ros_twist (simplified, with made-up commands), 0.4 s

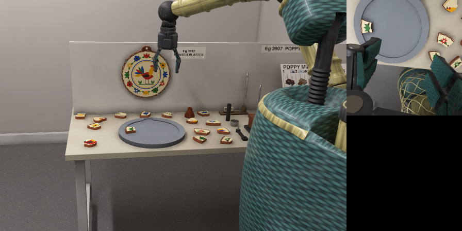R 820 -57 303, 0 1 -100, -56 -83 -1, 76. Base. Camera -504 822 711, 76 -53 -36, -56 -83 4

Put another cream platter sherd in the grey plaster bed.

twist: {linear: {x: -0.114, y: -0.247, z: -0.002}, angular: {x: 0.01, y: 0.00, z: -0.43}}
gripper: {position: 0.076}
cmd_vel: {linear: {x: 0.000, y: 0.000}, angular: {z: 0.000}}
